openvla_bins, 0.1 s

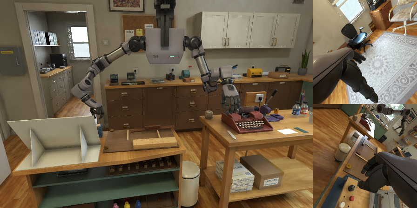R -416 92 1324, 2 97 24, 100 -2 0, 23, tips 15 28 125, 22 66 126, 5 66 125, -11 40 66, -27 38 59. L 404 25 1088, 0 95 30, 2 -30 95, 96, tips 15 12 123, 26 -105 124, 5 -106 125, -16 -106 122, -40 -102 103. Base. Camera 1478, -1 -95 -30

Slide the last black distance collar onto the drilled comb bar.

128 128 128 128 128 128 64 128 126 128 128 132 129 128 125 126 128 128 128 128 128 128 128 128 128 128 128 128 255 128 128 128 128 128 128 128 128 128 128 128 128 128 128 128 128 128 128
